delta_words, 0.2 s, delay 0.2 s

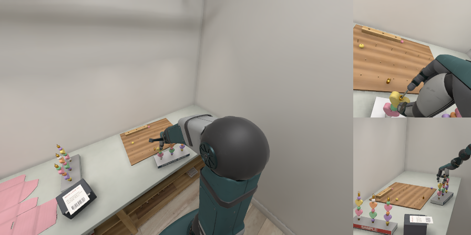R -97 562 499, -26 97 -2, -7 0 100, 16, tips 15 26 124, 16 68 126, 6 44 71. Base. Camera 717, 0 57 82, 100 0 0

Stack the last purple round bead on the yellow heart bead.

R right 47 up 55 away 55 cw 5 tipright 2 open 1t500500500i500500500m500500502 B500500500
